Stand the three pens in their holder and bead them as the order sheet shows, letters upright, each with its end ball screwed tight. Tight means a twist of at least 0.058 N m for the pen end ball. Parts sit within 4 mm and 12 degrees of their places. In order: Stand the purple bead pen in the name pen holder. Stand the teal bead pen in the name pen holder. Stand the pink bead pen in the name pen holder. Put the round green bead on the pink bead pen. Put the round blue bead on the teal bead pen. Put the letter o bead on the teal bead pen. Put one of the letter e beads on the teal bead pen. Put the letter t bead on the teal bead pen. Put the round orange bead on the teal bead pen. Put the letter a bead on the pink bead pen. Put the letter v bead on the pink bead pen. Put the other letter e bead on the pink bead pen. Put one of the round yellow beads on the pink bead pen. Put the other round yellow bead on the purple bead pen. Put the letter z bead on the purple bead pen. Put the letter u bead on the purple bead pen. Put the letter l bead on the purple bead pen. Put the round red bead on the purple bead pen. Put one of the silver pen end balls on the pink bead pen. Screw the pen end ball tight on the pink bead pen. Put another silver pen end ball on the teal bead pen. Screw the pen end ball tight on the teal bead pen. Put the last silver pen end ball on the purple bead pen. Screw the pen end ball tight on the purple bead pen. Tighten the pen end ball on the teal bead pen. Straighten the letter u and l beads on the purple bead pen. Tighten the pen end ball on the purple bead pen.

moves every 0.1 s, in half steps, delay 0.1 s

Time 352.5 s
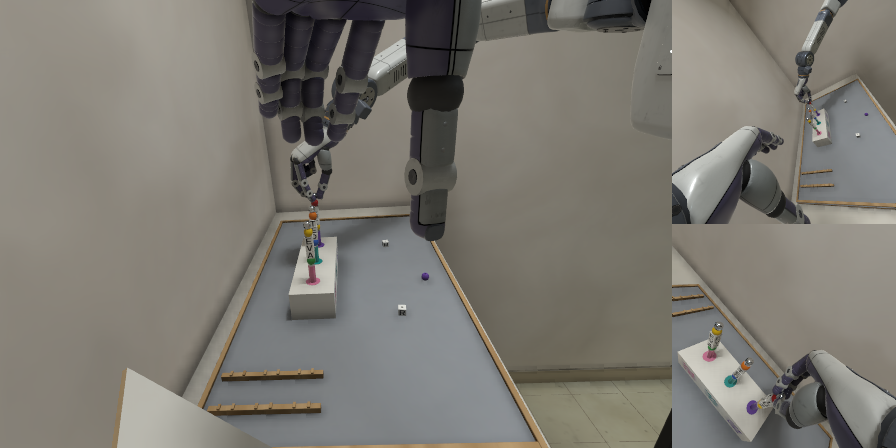C523 R484554420501600500401501486003t515537624i524553626m506556625r490542556l478542551e571475469 L504511298489597523540526412096t515512623i521394624m504394625r487393622l472396602e564516216

R498500499500578500500
R498500499500590500500t503512496i498492497e450506473
R497500497500602500500t504514495m499494497
R496500499503608499500t504515495
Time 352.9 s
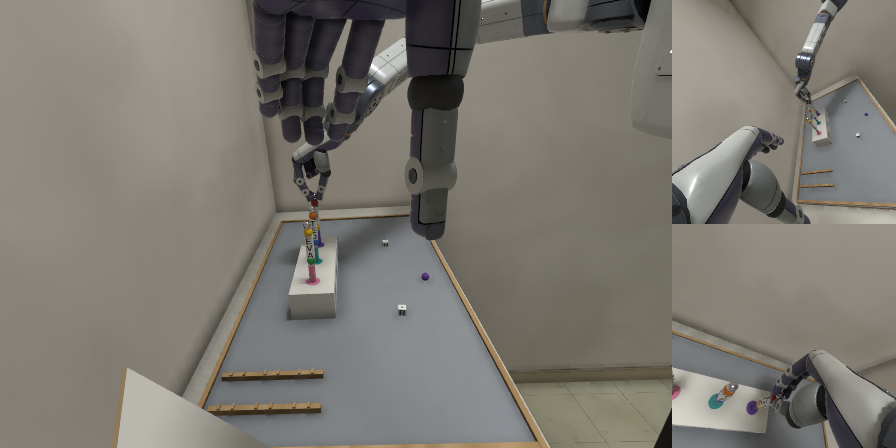C523 R484554420500600499413501550003t515537624i525553626m506556625r490543556l478542551e561477464 L504511298489597523540526412096t515512623i521394624m504394625r487393622l472396602e564516217

R498500499503612499500e418506440
R498500499501612498500i497491497
R498500499501612498500
R501502498501612498500e439520435
